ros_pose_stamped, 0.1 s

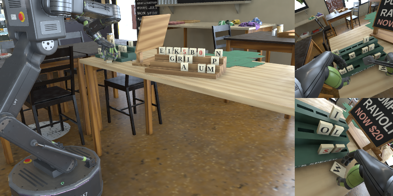R 487 -6 805, 0 0 -100, 59 -80 0, 45, tips 15 17 124, 24 77 125, 6 77 125, -9 40 66, -21 39 60. L 525 192 949, -5 -34 -94, -99 15 0, 30, tips 15 -24 124, 23 -69 125, 6 -70 125, -10 -40 66, -21 -39 60. Base. Camera -724 -1369 1127, 72 62 -32, 64 -76 -4
right_pose: {position: {x: 0.4867, y: -0.0064, z: 0.8048}, orientation: {x: 0.950, y: 0.313, z: 0.000, w: 0.003}}
right_gripper: {position: 0.0448}
right_thumb: {thumb_x: 0.0151, thumb_y: 0.0168, thumb_z: 0.1240}
right_index: {index_x: 0.0237, index_y: 0.0765, index_z: 0.1251}
right_middle: {middle_x: 0.0061, middle_y: 0.0767, middle_z: 0.1252}
right_ring: {ring_x: -0.0095, ring_y: 0.0401, ring_z: 0.0660}
right_little: {little_x: -0.0209, little_y: 0.0387, little_z: 0.0597}
left_pose: {position: {x: 0.5250, y: 0.1924, z: 0.9485}, orientation: {x: 0.642, y: -0.747, z: 0.114, w: 0.130}}
left_gripper: {position: 0.0299}
left_thumb: {thumb_x: 0.0147, thumb_y: -0.0245, thumb_z: 0.1244}
left_index: {index_x: 0.0234, index_y: -0.0692, index_z: 0.1251}
left_middle: {middle_x: 0.0062, middle_y: -0.0695, middle_z: 0.1253}
left_ring: {ring_x: -0.0101, ring_y: -0.0400, ring_z: 0.0659}
left_little: {little_x: -0.0211, little_y: -0.0389, little_z: 0.0595}
base: {forward: 0.0000, left: 0.0000, turn_left: 0.000}

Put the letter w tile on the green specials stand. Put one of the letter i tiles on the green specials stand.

right_pose: {position: {x: 0.4866, y: -0.0065, z: 0.7997}, orientation: {x: 0.950, y: 0.312, z: 0.000, w: 0.003}}
right_gripper: {position: 0.0450}
right_thumb: {thumb_x: 0.0145, thumb_y: 0.0170, thumb_z: 0.1242}
right_index: {index_x: 0.0235, index_y: 0.0761, index_z: 0.1250}
right_middle: {middle_x: 0.0061, middle_y: 0.0773, middle_z: 0.1252}
right_ring: {ring_x: -0.0095, ring_y: 0.0394, ring_z: 0.0654}
right_little: {little_x: -0.0211, little_y: 0.0392, little_z: 0.0595}
left_pose: {position: {x: 0.5250, y: 0.1923, z: 0.9486}, orientation: {x: 0.642, y: -0.747, z: 0.114, w: 0.130}}
left_thumb: {thumb_x: 0.0148, thumb_y: -0.0246, thumb_z: 0.1244}
left_index: {index_x: 0.0234, index_y: -0.0693, index_z: 0.1251}
left_middle: {middle_x: 0.0061, middle_y: -0.0690, middle_z: 0.1255}
left_ring: {ring_x: -0.0102, ring_y: -0.0399, ring_z: 0.0660}
left_little: {little_x: -0.0214, little_y: -0.0391, little_z: 0.0591}
base: {forward: 0.0000, left: -0.0002, turn_left: 0.000}
